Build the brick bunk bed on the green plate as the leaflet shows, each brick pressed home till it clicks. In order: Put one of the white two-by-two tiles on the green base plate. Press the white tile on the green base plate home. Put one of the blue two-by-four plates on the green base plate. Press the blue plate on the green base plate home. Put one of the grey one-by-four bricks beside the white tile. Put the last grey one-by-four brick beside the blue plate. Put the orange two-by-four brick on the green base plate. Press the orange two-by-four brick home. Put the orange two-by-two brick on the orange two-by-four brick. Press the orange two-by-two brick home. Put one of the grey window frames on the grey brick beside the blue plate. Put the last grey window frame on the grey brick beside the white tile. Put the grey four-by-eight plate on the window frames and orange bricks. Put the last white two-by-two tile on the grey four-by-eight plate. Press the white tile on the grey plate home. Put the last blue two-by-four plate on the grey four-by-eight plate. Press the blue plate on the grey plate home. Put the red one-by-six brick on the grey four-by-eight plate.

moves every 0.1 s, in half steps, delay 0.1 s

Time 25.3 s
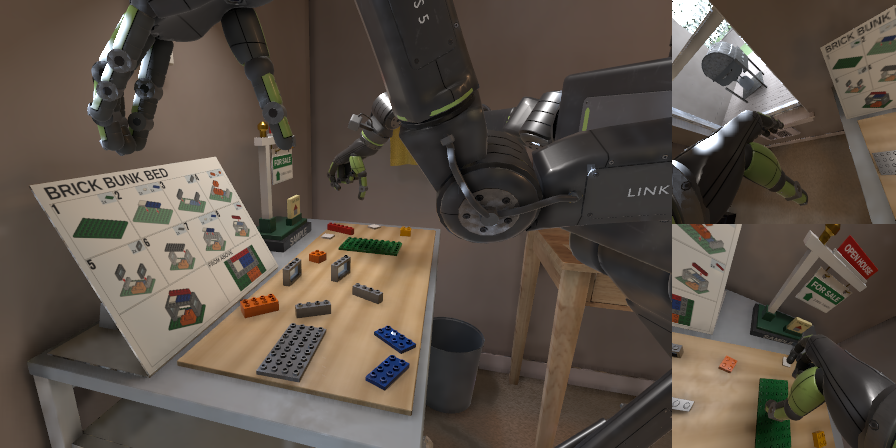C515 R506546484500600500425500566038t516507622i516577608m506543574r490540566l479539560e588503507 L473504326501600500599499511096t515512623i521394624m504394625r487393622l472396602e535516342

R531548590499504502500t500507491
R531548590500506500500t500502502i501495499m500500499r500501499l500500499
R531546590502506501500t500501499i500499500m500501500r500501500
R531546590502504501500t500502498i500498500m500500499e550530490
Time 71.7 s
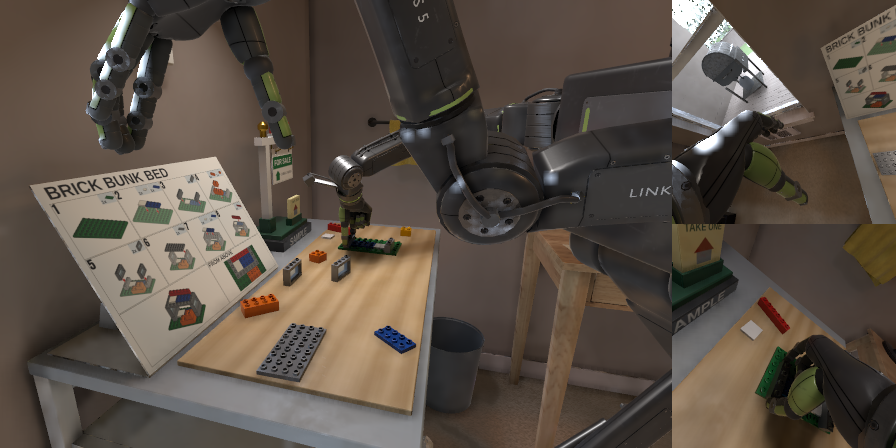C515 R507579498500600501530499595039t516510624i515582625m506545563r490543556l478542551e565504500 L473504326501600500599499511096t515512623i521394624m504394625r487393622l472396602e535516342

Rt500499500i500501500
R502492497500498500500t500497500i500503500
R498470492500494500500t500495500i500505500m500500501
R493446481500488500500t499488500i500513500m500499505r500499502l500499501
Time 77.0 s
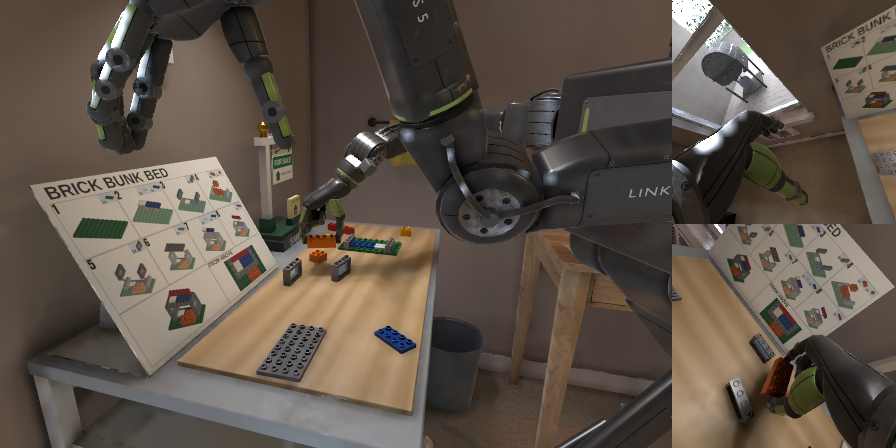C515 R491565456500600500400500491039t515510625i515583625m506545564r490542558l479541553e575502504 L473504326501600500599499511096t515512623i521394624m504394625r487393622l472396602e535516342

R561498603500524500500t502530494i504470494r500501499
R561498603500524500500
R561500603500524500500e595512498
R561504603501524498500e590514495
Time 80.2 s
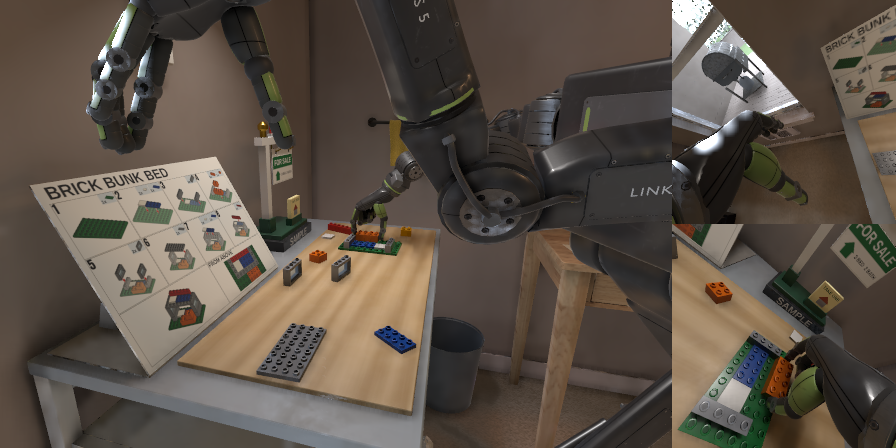C515 R520579506500600501405500530038t515511624i515583625m506545564r490543557l478542552e615506506 L473504326501600500599499511096t515512623i521394624m504394625r487393622l472396602e535516342

R506514499
R507518500
R508522498
R510526499
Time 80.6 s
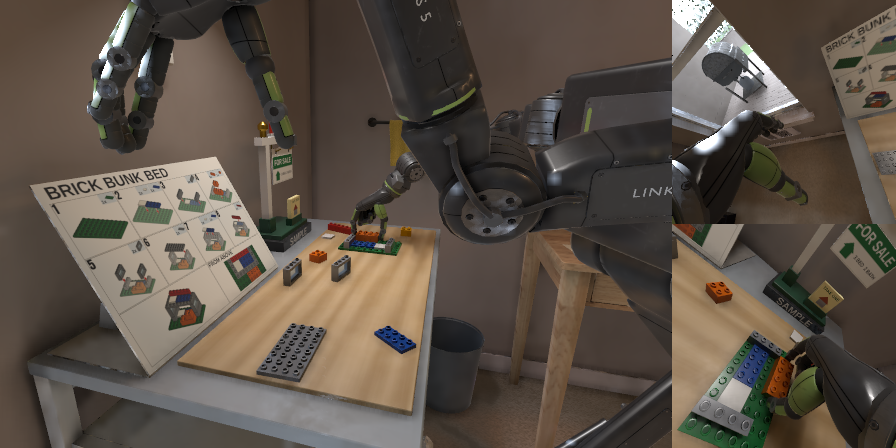C515 R520579506499600501404499530038t515511624i515583625m506545564r490543557l478542552e616507506 L473504326501600500599499511096t515512623i521394624m504394625r487393622l472396602e535516342

R510528499
R513534499
R514538500
R499500502500500500500
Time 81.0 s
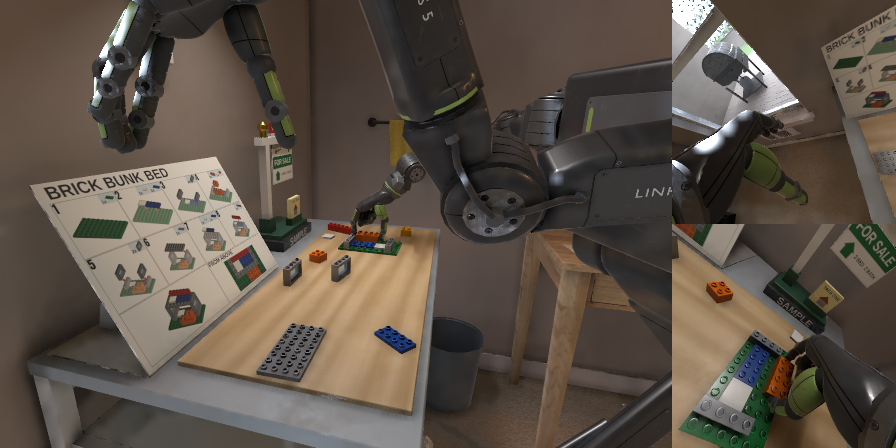C515 R521580505499600501404499530038t514511624i515584625m506545564r490543557l478542552e615506506 L473504325501600500599499511096t515512623i521394624m504394625r487393622l472396602e535516342

R499500502
R498502499500500500500
hold
R504502498500500500500t502531494m500500499r500500499l500500499
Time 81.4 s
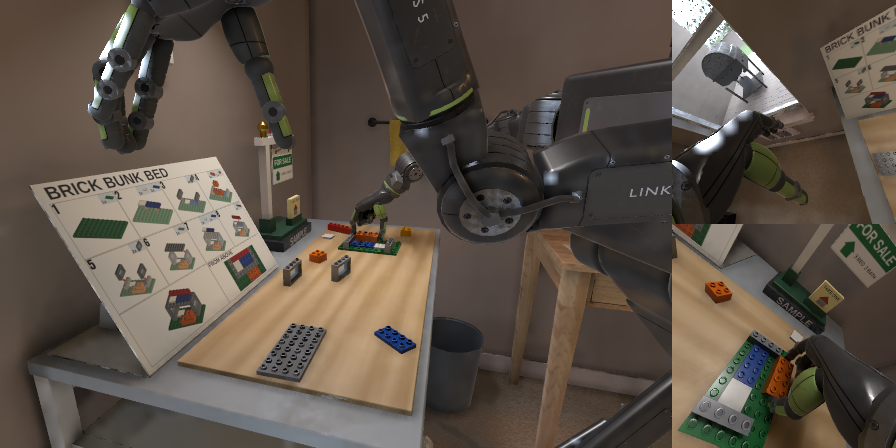C515 R520579506500600501405500530038t515511624i515583625m506545564r490543557l478542552e615506506 L473504326501600500599499511096t515512623i521394624m504394625r487393622l472396602e535516342

hold
Rt502526496i502474496
R504498498t501511499i501489499
R503496499t500499500i500501500m500500501r500500501l500500501
R501496498t500497500i500502500
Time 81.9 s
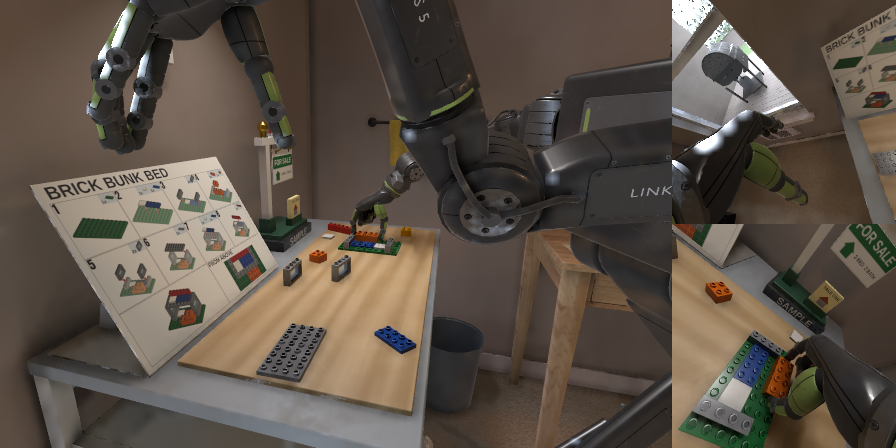C515 R520579506499600501404499530039t515511624i515584625m506545563r490543556l478542551e616506506 L473504326501600500599499511096t515512623i521394624m504394625r487393622l472396602e535516342

R501494498t500495500i500504500
R504474498t500492500i500507500m500499504r500498502l500500501
R507452497t500494500m500499507r500497504l501498504
R520460492t500498500i500502500m500499507r500499506l501499503
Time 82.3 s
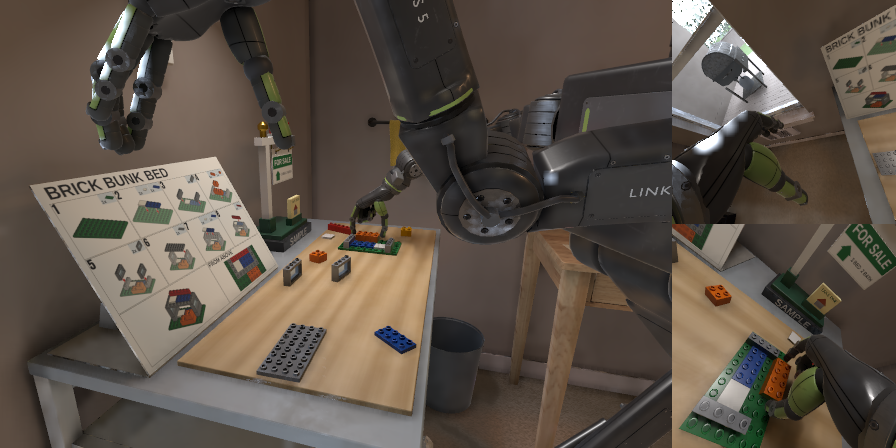C515 R521576506500600501404500530048t515504624i515590625m506544566r490541558l478542552e616506506 L473504326501600500599499511096t515512623i521394624m504394625r487393622l472396602e535516342

R535486487i500499500m500500506r500500505l501498505
R543500486m500500504r500500504e538506487
R544504484r500500502e539508485
R529506488r500500502l500500502
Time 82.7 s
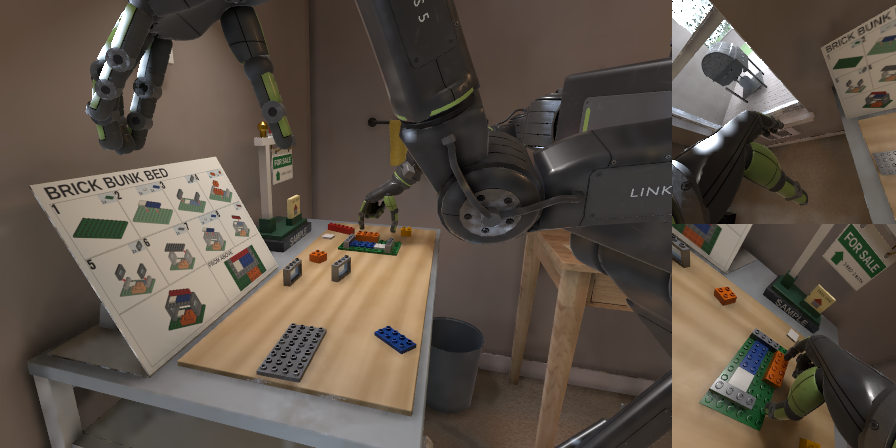C515 R527573504500600501405500530049t515503624i515591625m506543573r490540564l479540557e624506503 L473504326501600500599499511096t515512623i521394624m504394625r487393622l472396602e535516342

R513512494m500500501
R504518498
R506522499r500500501
R508524498
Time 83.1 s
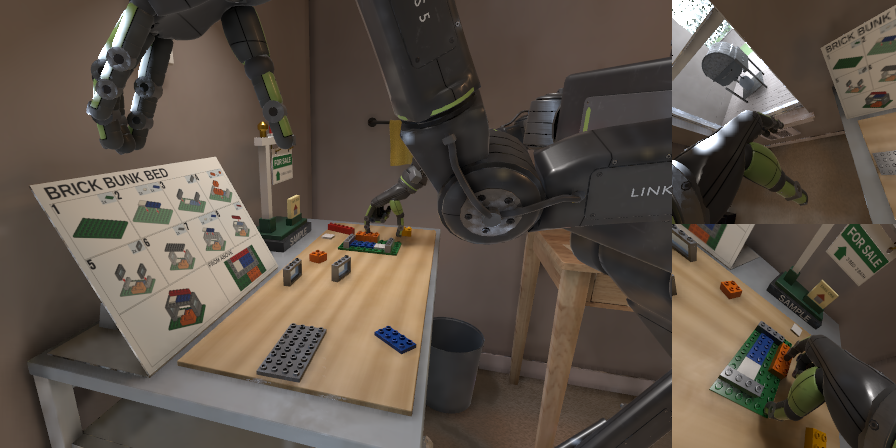C515 R530576502499600501404499530048t515503624i515589625m506543574r490540566l478540559e627506502 L473504326501600500599499511096t515512623i521394624m504394625r487393622l472396602e535516342

R510532499
R509534501
R508536503i501498501
Ri501497502
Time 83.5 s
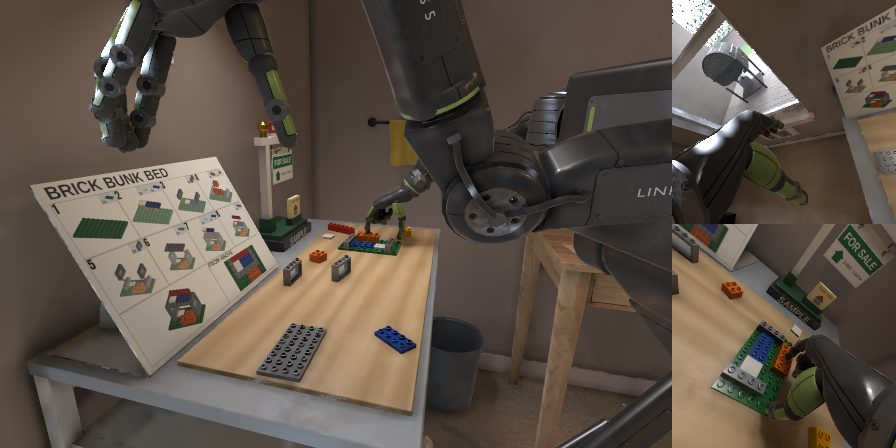C515 R531577502494600502404494529050t515503624i514592624m506543574r490540566l478540559e628507502 L474503325500600500599500511096t515512623i521394624m504394625r487393622l472396602e535516342

R507532504497502486500i501496502
R499510504i501495502
R493482503i501494501e483490508
R490476501
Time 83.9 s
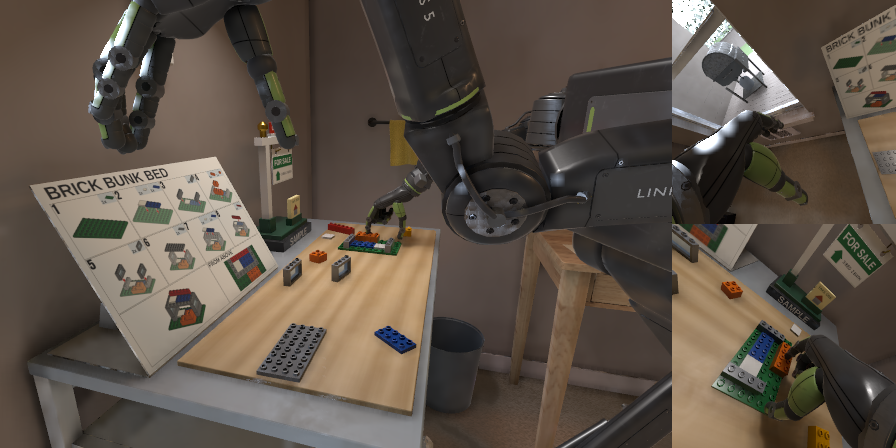C515 R531576502496600502405496530049t515503624i515592626m506543574r490540566l478540559e629507501 L473504326501600500599499511096t515512623i521394624m504394625r487393622l472396602e535516342

R495482497
Ri500501499
Ri500502499
hold
